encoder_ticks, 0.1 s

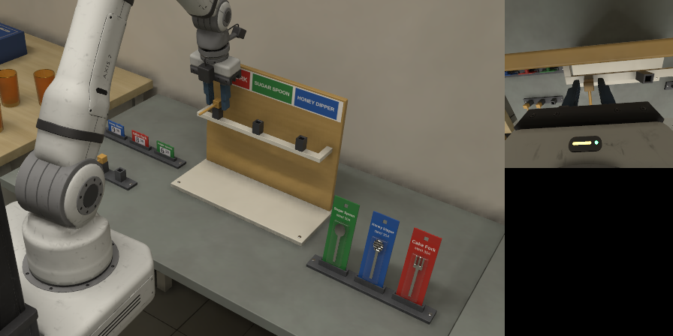R joints -4 25 105 -2 42 10, 600 29 229, 13 -1 -99, -9 -100 0, 34. Torso joints 526. Camera -557 -663 933, 74 38 -55, 48 -87 5
2007,2335,3245,2027,2525,2160,34,526

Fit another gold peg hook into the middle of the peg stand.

2007,2328,3245,2027,2532,2160,34,526
